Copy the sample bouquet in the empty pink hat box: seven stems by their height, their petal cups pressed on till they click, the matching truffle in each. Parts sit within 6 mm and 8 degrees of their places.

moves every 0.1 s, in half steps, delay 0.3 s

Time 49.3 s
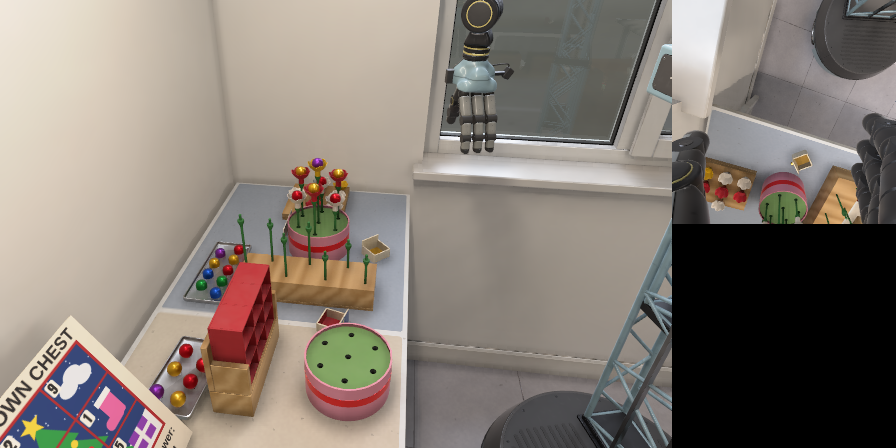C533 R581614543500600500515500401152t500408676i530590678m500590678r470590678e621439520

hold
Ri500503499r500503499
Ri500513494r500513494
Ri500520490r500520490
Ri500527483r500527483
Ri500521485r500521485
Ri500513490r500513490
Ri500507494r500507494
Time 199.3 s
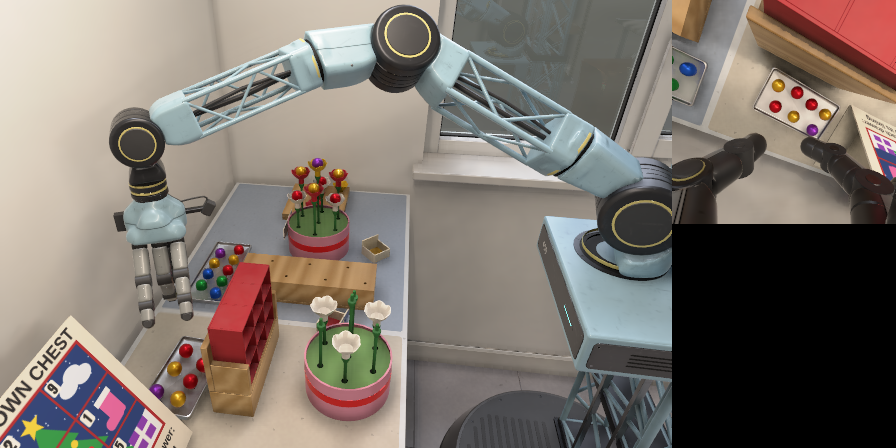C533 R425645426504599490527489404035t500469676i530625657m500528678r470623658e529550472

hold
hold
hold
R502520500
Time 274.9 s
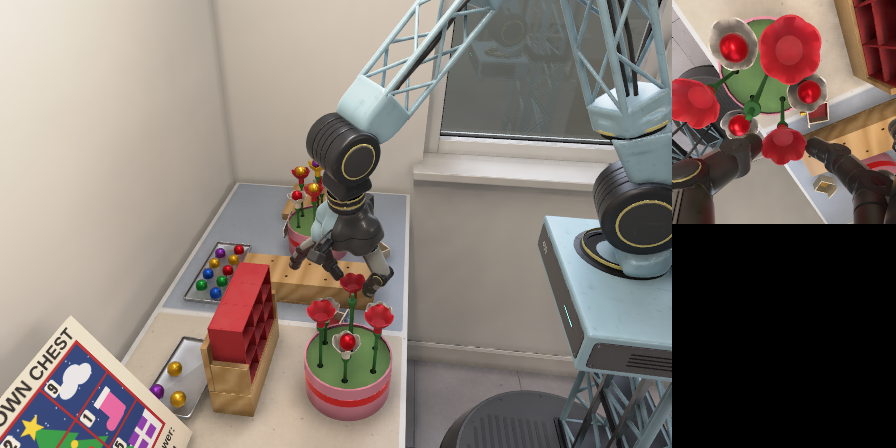C533 R510637422507598516420496559045t500465676i530610667m500533678r470610668e584493448

Rt500497500m500503500
Rm500502500
Ri500504497r500504497
Ri500509494r500509494
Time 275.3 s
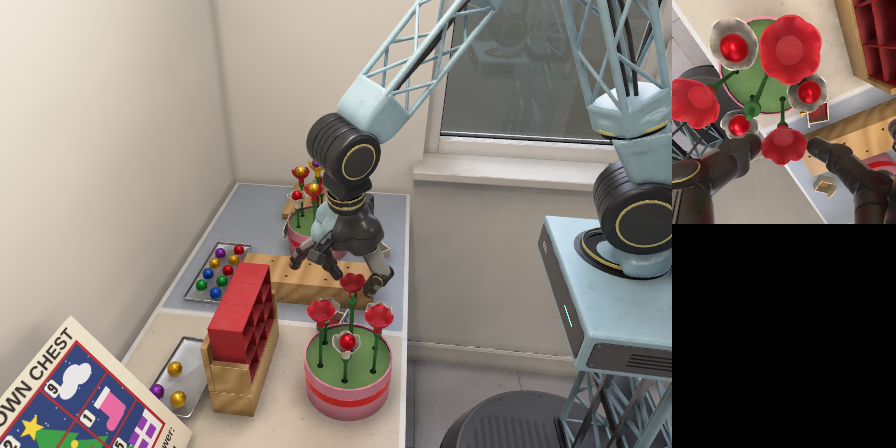C533 R510637422507598516420496559048t500464676i530610667m500535678r470610668e584493448

Ri500509494r500511492
Ri500508494r500508493
Ri500506495r500505496
Rr500504496
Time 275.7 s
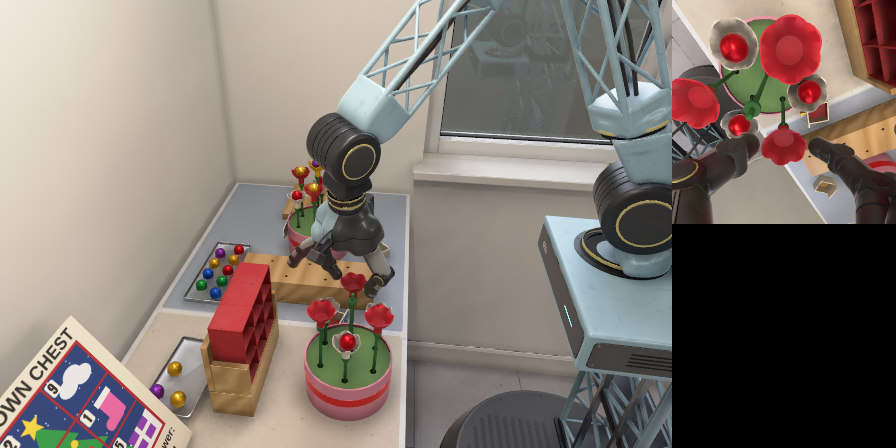C533 R510637422507598516420496559052t500462676i530616663m500537678r470617663e584493448

Ri500503498
R500498500
R504488502r500505496
R504478506
R498472512494500502500r500503497
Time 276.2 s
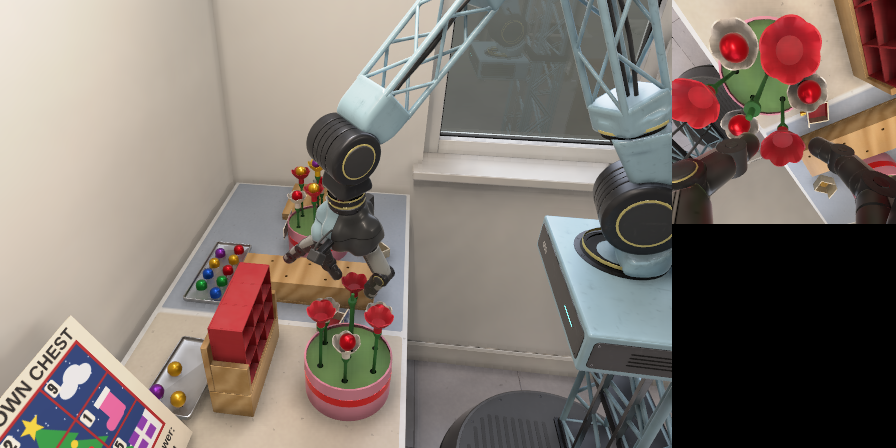C533 R510637422507598516420496559052t500462676i530624657m500537678r470621660e584493448

R486474516488500504500
R472486525484500508500
R465500531482500510500
R469516527484500508500
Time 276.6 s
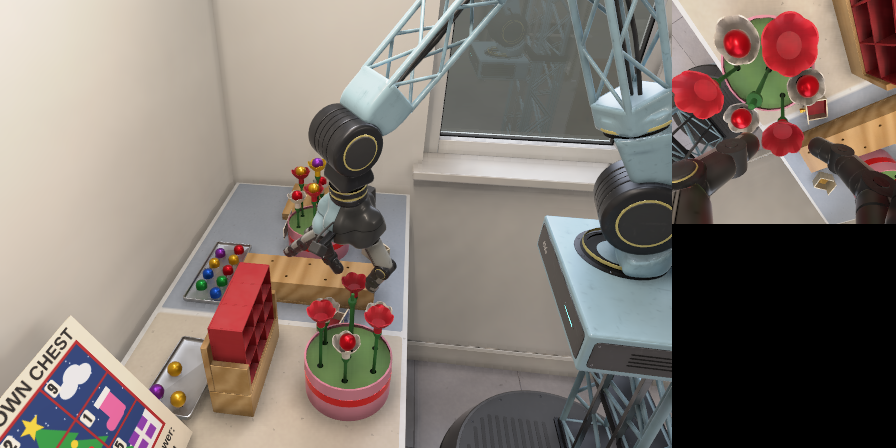C533 R510633423507599515420497559052t500462676i530625657m500537678r470625657e588492448

R480524520488502506500
R490528508
R498526502498500502500
R500522500
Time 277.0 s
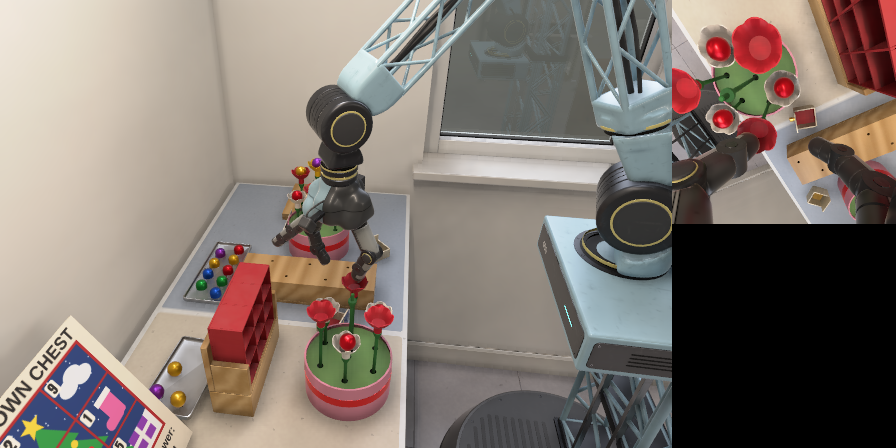C533 R504633429501600503420499559052t500462676i530625657m500537678r470625657e589492453

R500520500
R500520502
R500522502
Rt500498501
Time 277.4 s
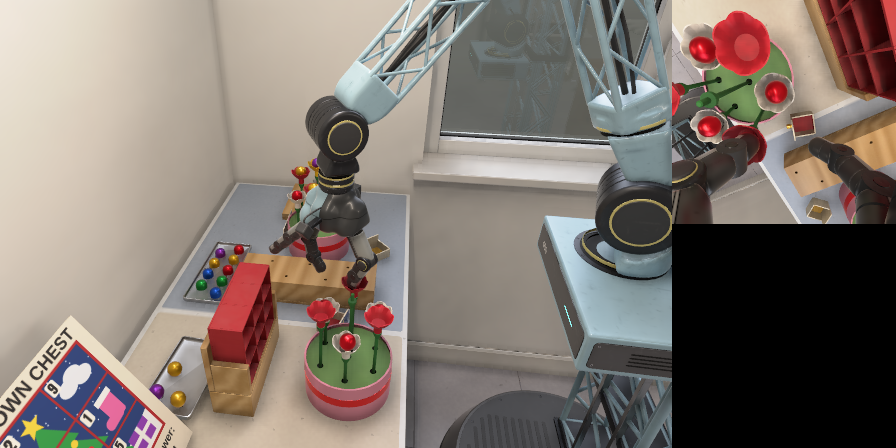C533 R502638430500600500420500560051t500462676i530625657m500537678r470625657e586493455

R502520502
Rt500497502
Rt500497502
R502516502t500499502m500498500
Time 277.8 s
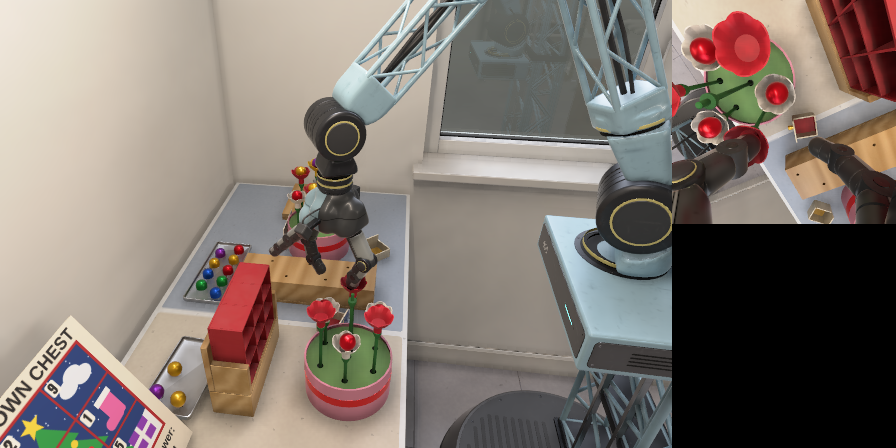C533 R502639429501600498420502560050t500463675i530625657m500537678r470625657e585494456

R502494502t500503502m500495500
R500466502t500503501m500495500
R498434500t500505500m500495500
R490416498t500501500m500499500
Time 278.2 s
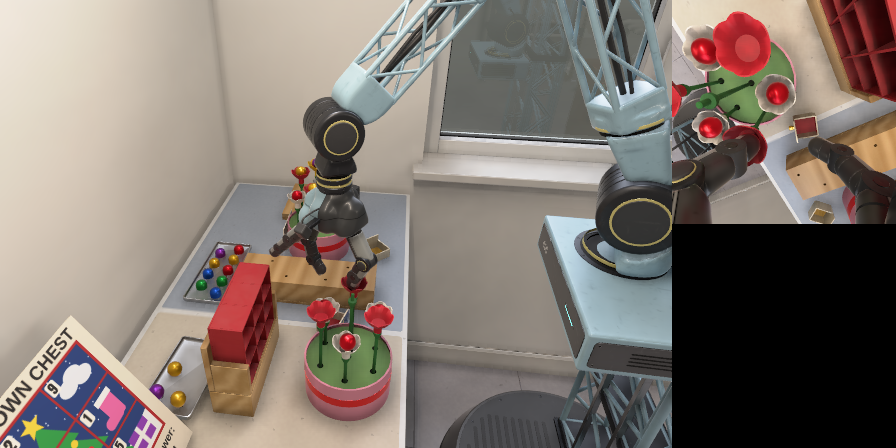C533 R502638429502600498420503560050t500462675i530625657m500536678r470625657e585494457

R458430495502502500500t500504499i500498502m500495499r500496503e506498500
R420452493500506500500t500502500i500500499m500498500r500500501e460518515
R386474490500508500500t500501500m500499500
R370482486500508500500t500503499i500499501m500496499r500498502
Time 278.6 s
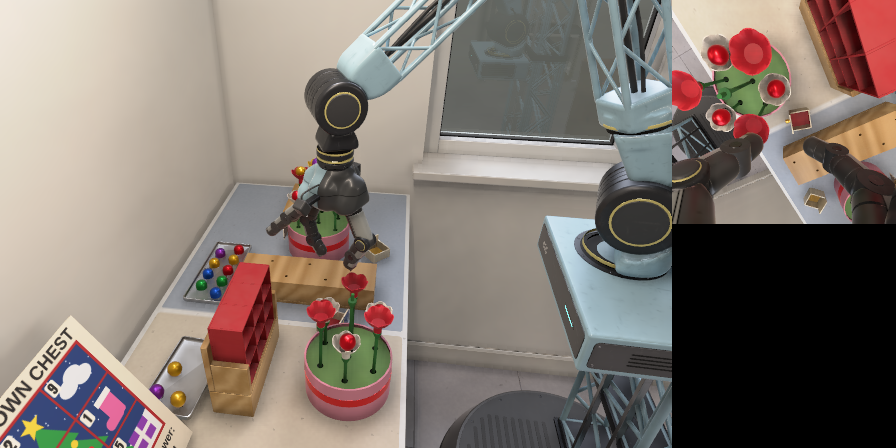C533 R501625429499600500420499560042t500466676i530624657m500531678r470625657e592490453

R364492484502510500500t500501500i500503497m500499500r500501499
R362502481502510502500t500501500m500498500r500501499
R364516480502510502500t500501501i500504496m500502501r500502498
R368528478500510502500i500505496e392582492
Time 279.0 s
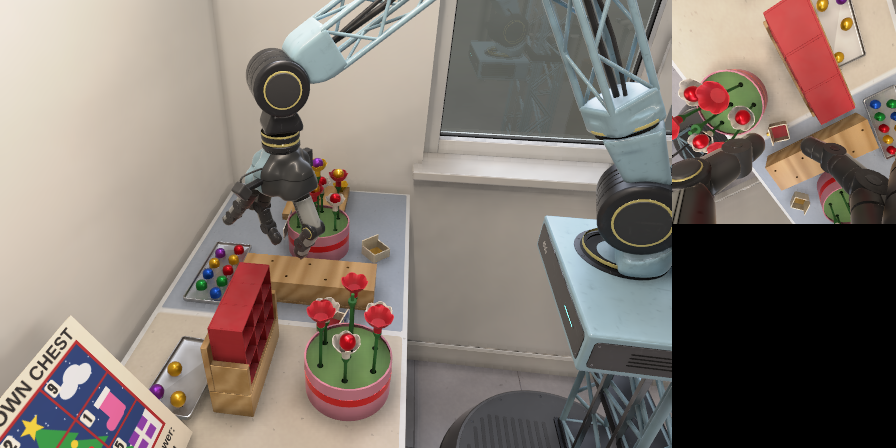C533 R477619427500600500423500564036t500468675i530621661m500527677r470623659e579497456

R374548476500508504500e394588488
R384568478502508504500e400592480
R402590476502508504500i500501499
R418608475
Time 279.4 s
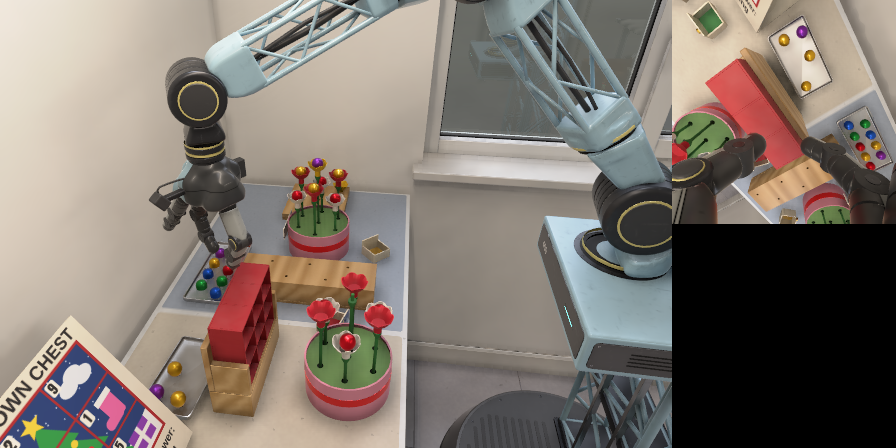C533 R449623423501600501428500570036t500469676i530623659m500528678r470624657e556512455

R436620481500504504500
R452628483500504504500
R468628485500504504500e452576487
R480620488e462568491
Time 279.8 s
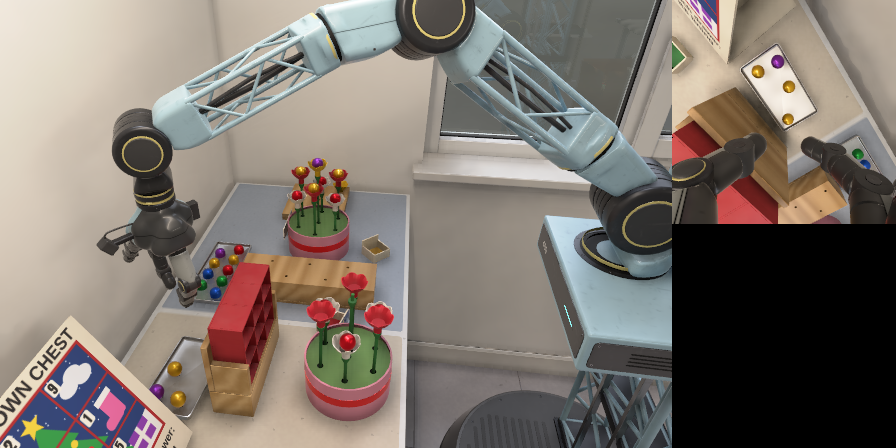C533 R430642418500600502432499573036t500469676i530625657m500529678r470624657e536532450

R490594492500502504500e474548494
R496564496e484528494
R500532500500502502500e494512500
Re498504502
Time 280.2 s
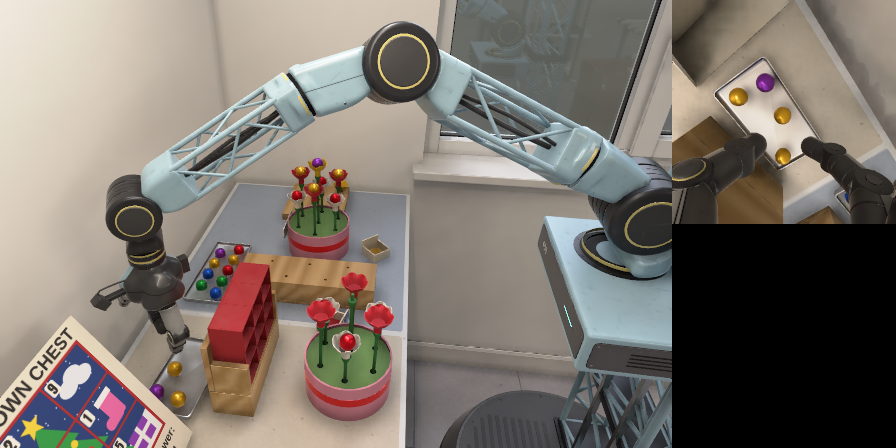C533 R423667415500600502433498574036t500469676i530625657m500529678r470624657e525549446

hold
hold
R502514498
R502530498
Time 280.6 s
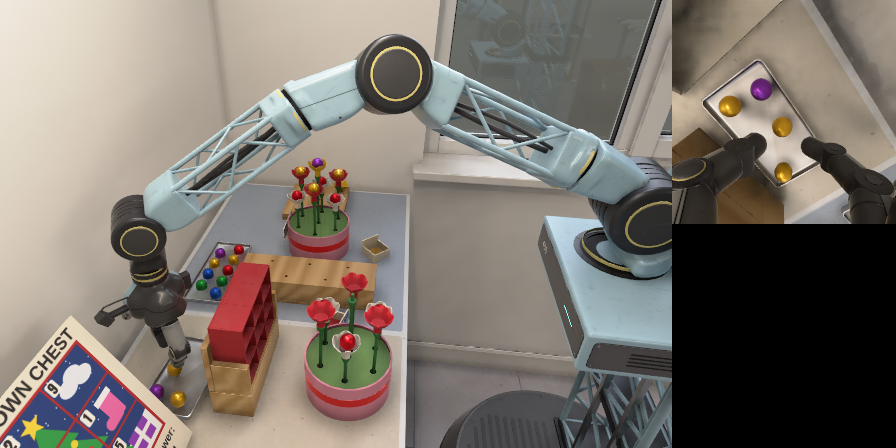C533 R423673414499600502434498575036t500469676i530625657m500529678r470624657e523553446

R502540498500500502500
R500540500
R500534500
R500530500
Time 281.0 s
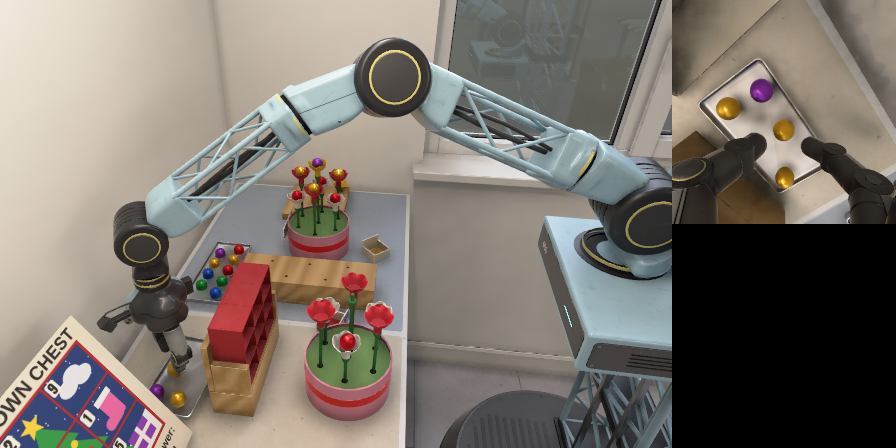C533 R423678414499600502434498575036t500469676i530625657m500529678r470624657e522555446

hold
R502504500
R500498500
hold
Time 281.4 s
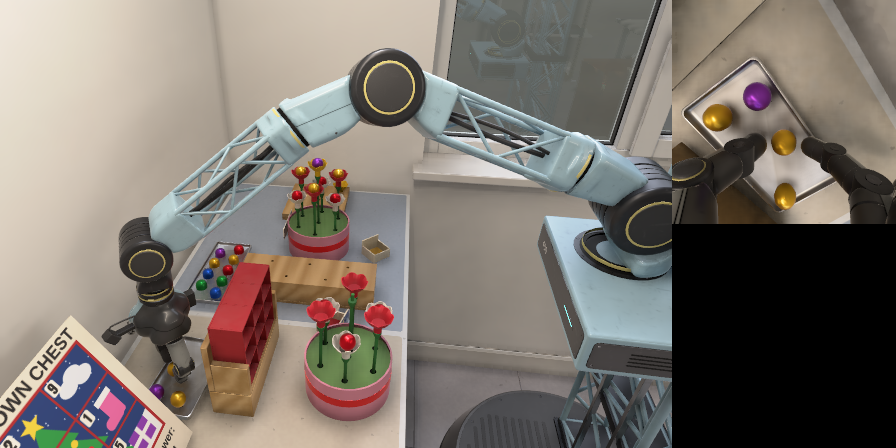C533 R423684414498600502434497575036t500469676i530625657m500529678r470624657e521558445

Rt500503500m500498500
R500500500t500506500m500494500
hold
Rt500506500m500494500
Rt500506500m500494500
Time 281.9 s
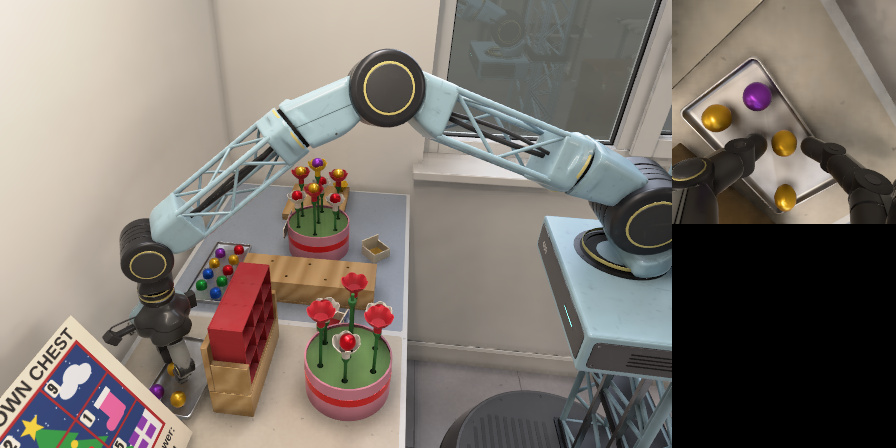C533 R423684414498600502434497575034t500471676i530625657m500528678r470624657e521558445

Rt500502499i500499501m500496499r500499501
Rt500503498i500495504m500493497r500496504
Ri500493506r500493505
R500496500t500506498i500493506m500492497r500492506
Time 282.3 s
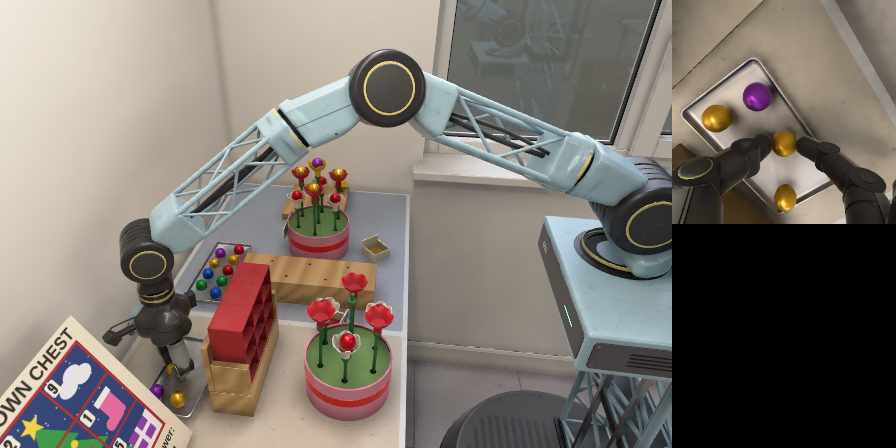C533 R423684414498600502434497575024t500476677i530625657m500523679r470624657e521558445

R500474500i500492506m500493498r500492506
R500446500
R502410502t500506499i500495504r500494504e522454508
R504386504i500495504r500493505e528444509
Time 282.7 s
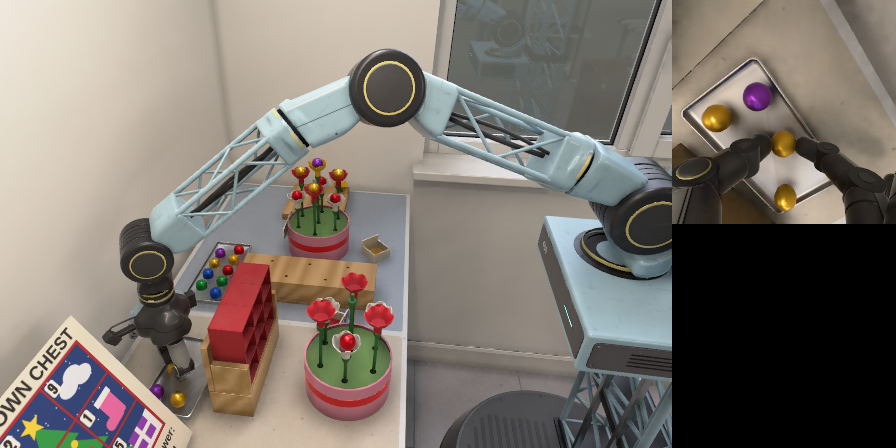C533 R423684414498600502434497575023t500476676i530618663m500521678r470617663e521558445

R512372510i500496502r500494504e538432511
R524370516i500502499r500495503e544424515
R540374523i500502499m500492498e554416519
R556380525502500498500i500498501e564412521
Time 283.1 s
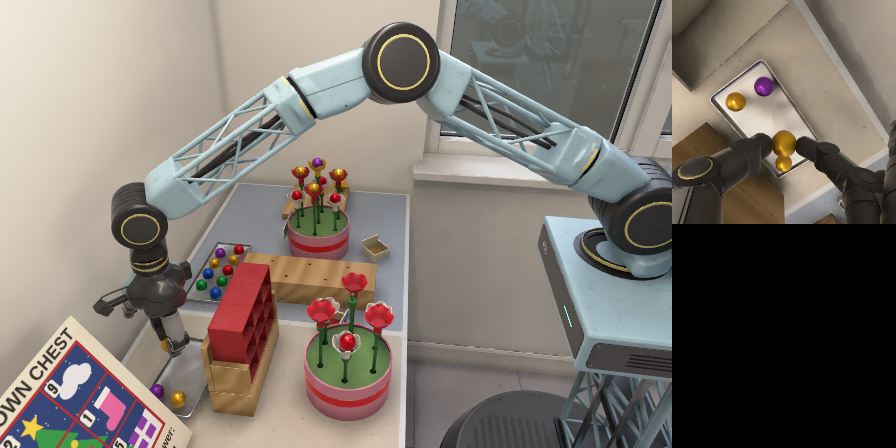C533 R424664414497600502434497575022t500476676i530611668m500522678r470609669e525549446

R574388521i500499500
R588398518
R604414514i500498501
R614428510i500495503
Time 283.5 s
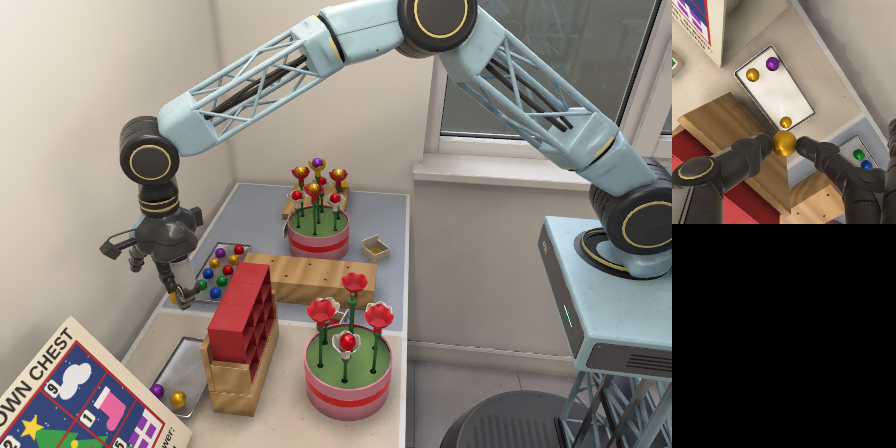C533 R433639419497600503434496575022t500477676i530609669m500522679r470605671e537531450

R622442508
R628452504e608424506
R632464502
R634474500
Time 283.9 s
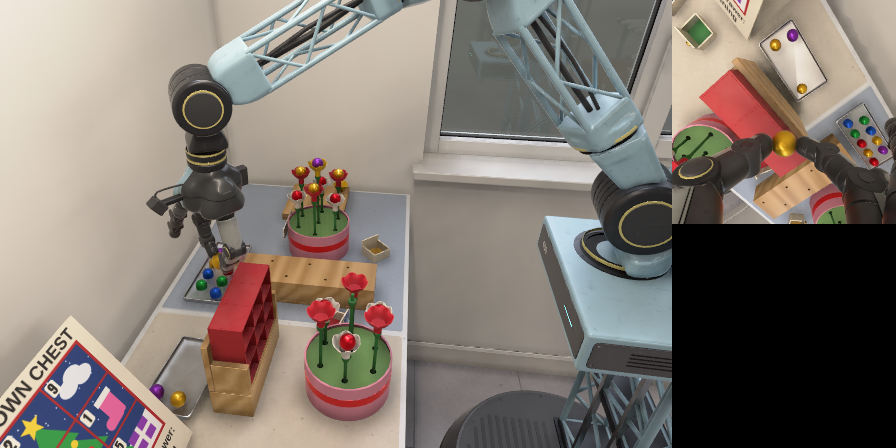C533 R455622422496600503434495575022t500477676i530607670m500522679r470605671e557511452

R636480498
R636486500
R628494504
R616504504
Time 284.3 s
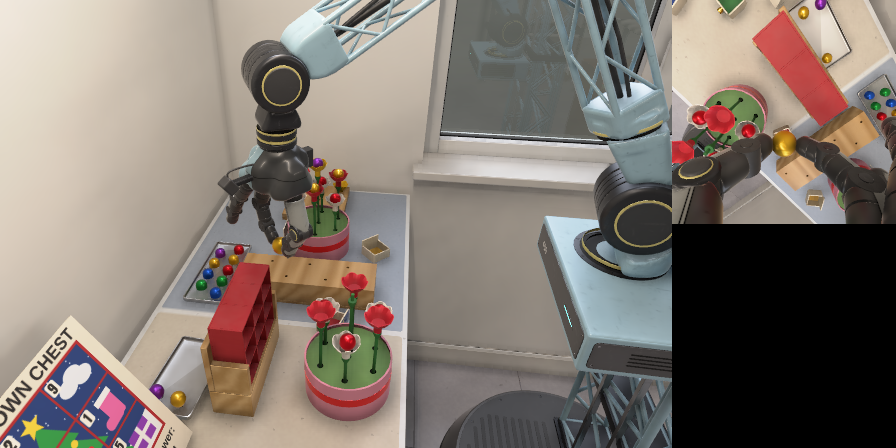C533 R482615422496600503434495575022t500477676i530606671m500522679r470605671e580495451

R580518503
R544528505
R516524504
hold
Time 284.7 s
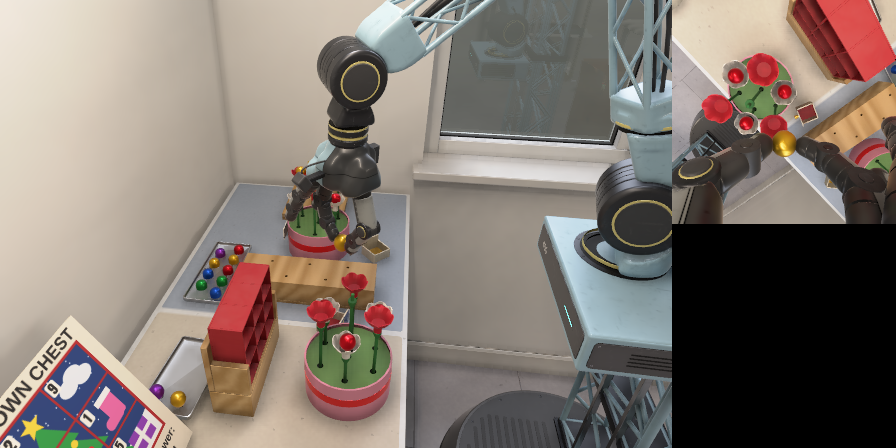C533 R507614423497600503434495575022t500477676i530605671m500522679r470605671e604486445

hold
hold
R500524500
R502548500t500504499i500502499m500493498r500502499
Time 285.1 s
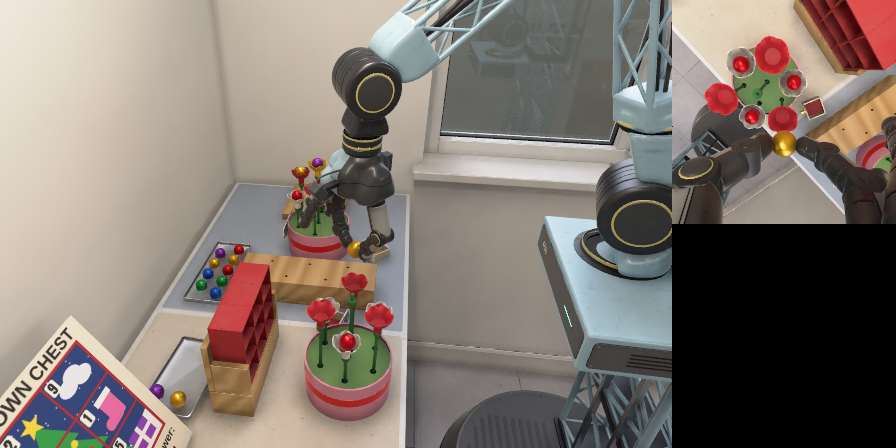C533 R511618423498600503434496575022t500477676i530605671m500522679r470605671e607485444

R500562502i500503498m500494498r500504498
R498558502498500500500t500503499i500505497r500505497
R502548500i500505496m500495498r500505497e466510517
R502534500t500502499i500503498m500496499
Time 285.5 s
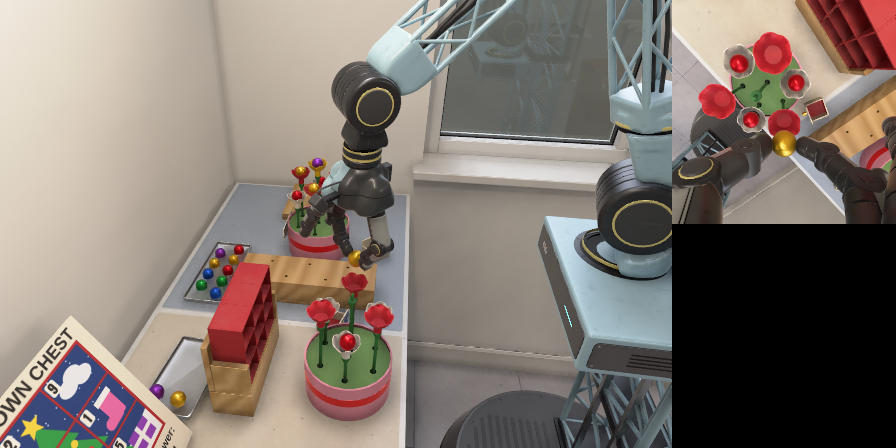C533 R511624423498600503434497575022t500476676i530606670m500522679r470606670e603486445

R500518502t500501500i500499501m500499500r500499501
Rt500499500i500497502m500501500r500497502
hold
Rt500499500
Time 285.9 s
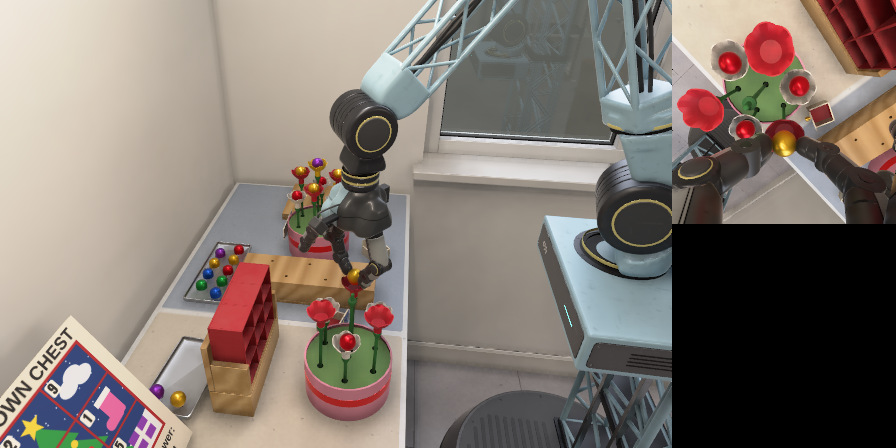C533 R511633423498600502434497575023t500476676i530611667m500522679r470611667e596488448

Rt500499500m500501500
Rt500497500m500502500
Rt500498500
Ri500508495r500507495
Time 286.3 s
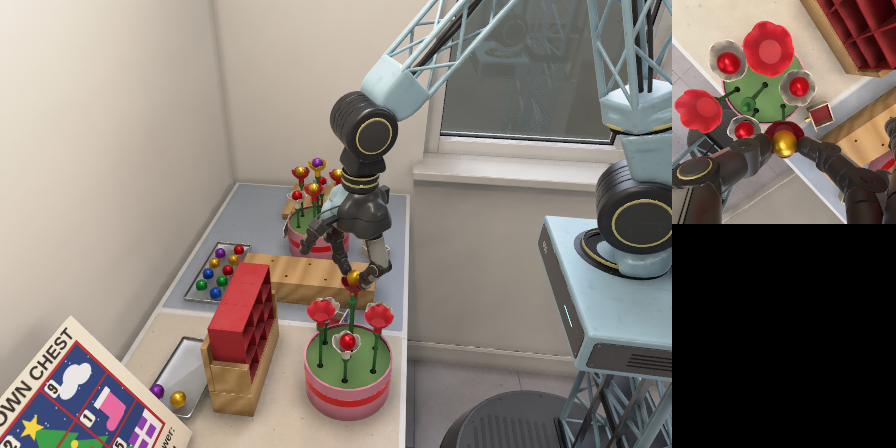C533 R511634423498600502434497575026t500475677i530608669m500524679r470609669e596489448

Rt500500499i500512492m500500499r500511492
Ri500512491r500512491
Ri500508493m500499500r500509493
Ri500505495r500506495
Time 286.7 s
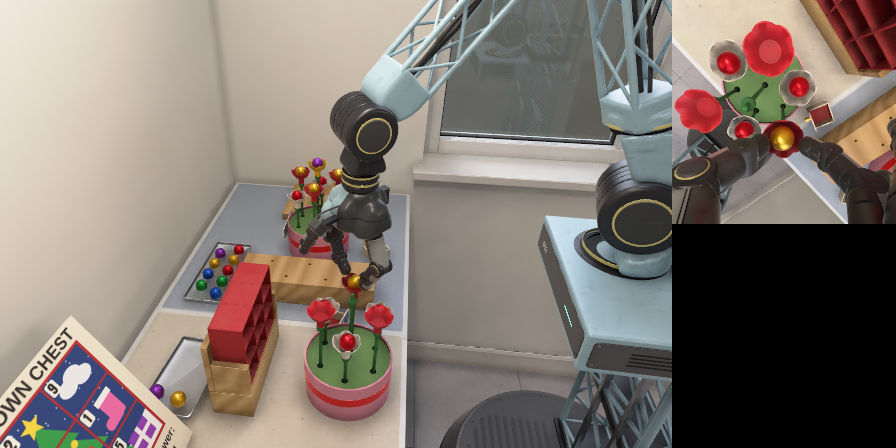C533 R511634423498600502434497575030t500473677i530612667m500525679r470612667e596489448

Ri500504497
hold
R500496500t500498500m500502500
R500474500t500496500m500504499
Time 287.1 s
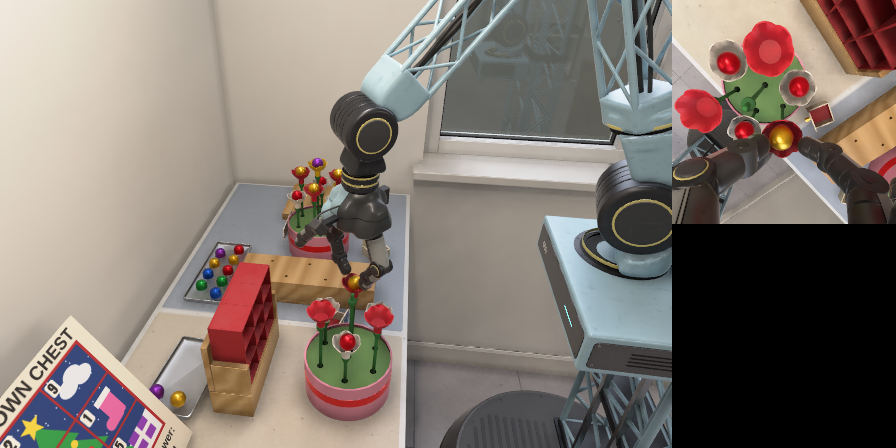C533 R511634423498600502434497575028t500473676i530623658m500525678r470623658e596489448

R498450500
R488434500m500502500
R470434503
R434448509502506498500
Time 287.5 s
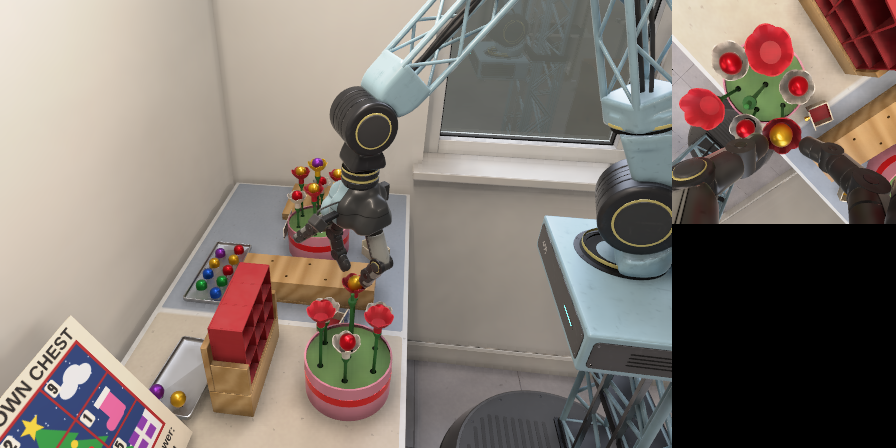C533 R511630423498600502434497575033t500471676i530625657m500527678r470624657e597488448

R400462514504512496500
R374480514504518494500
R366492514504520494500e379554528
R368506512504522494500
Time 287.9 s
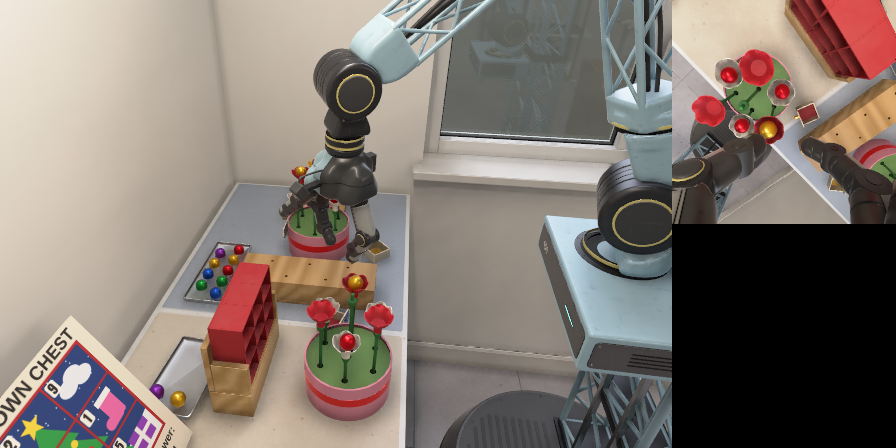C533 R502618424498600503436497577036t500469676i530625657m500528678r470624657e600487447

R370514512504522494500
R376524508504522496500
R382532506504522496500
R392544504504524494500
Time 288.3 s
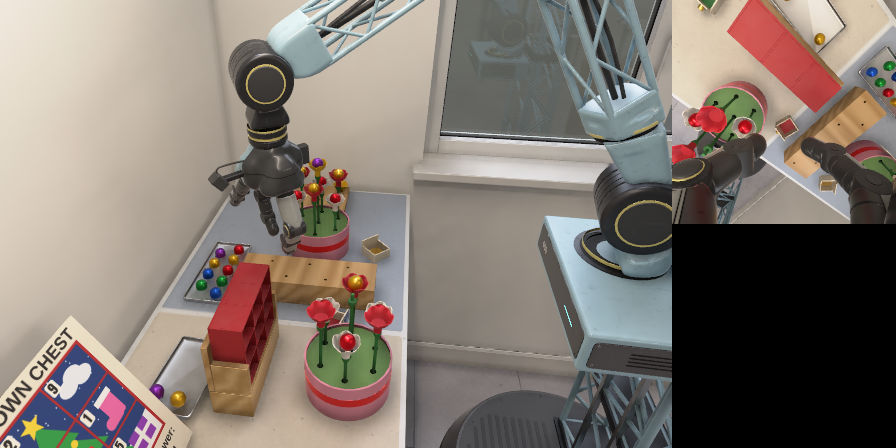C533 R474616427504600505448498585036t500469676i530625657m500528678r470624657e576497452

R398556502504524494500
R408572500504524494500
R424592497504524496500e415594468
R442614495502522496500e427592469
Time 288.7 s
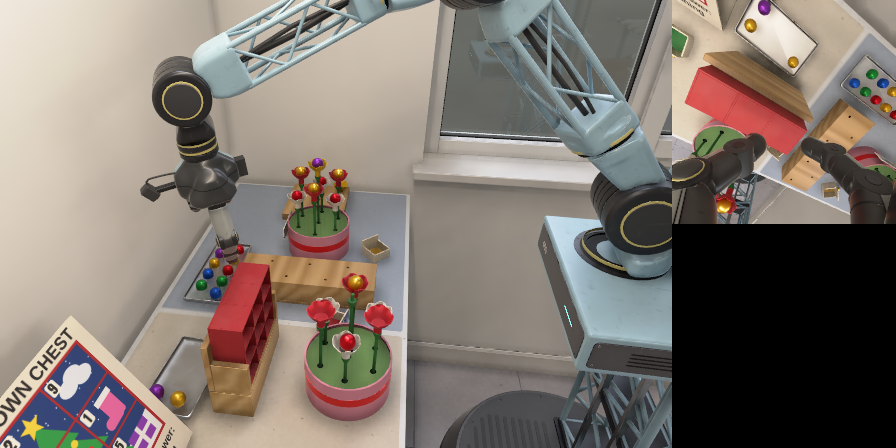C533 R451623428511599506463498593036t500469676i530625657m500528678r470624657e553514451

R466628495502516498500e442580481
R488634498502510500500e456564493
R502628500
R506614498500500502500
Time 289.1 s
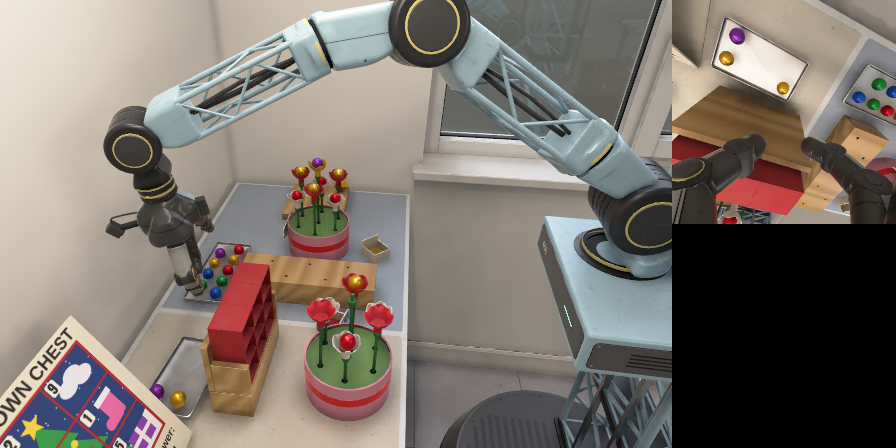C533 R436643428516598506479498598036t500469676i530625657m500528678r470624657e534534445

R504588500500498502500
R504558502
R502526502
hold
